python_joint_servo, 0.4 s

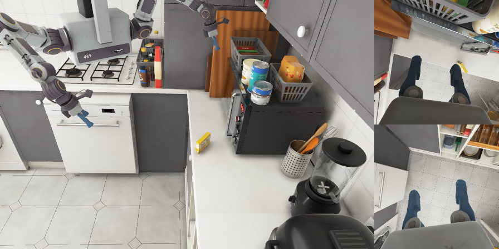R joints 137 42 17 109 15 -31 73, 395 -217 306, 8 48 -88, 99 -11 3, 72. L joints 156 2 -58 108 -21 -34 23, 313 518 455, 18 30 -94, 86 -50 0, 58. Torso joints 830. Base. Camera 1319 -406 957, -63 48 -61, 58 82 5
right.servo_j([2.399, 0.724, 0.297, 1.908, 0.263, -0.540, 1.274])
right.gripper.move(0.072)
left.servo_j([2.719, 0.029, -1.020, 1.878, -0.369, -0.601, 0.397])
left.gripper.move(0.058)
torso.move(0.830)
base.move(0.000, 0.000, 0.000)

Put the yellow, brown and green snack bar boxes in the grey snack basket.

right.servo_j([2.400, 0.724, 0.297, 1.904, 0.263, -0.543, 1.273])
left.servo_j([2.719, 0.030, -1.017, 1.876, -0.370, -0.603, 0.399])
base.move(0.015, -0.009, 0.000)
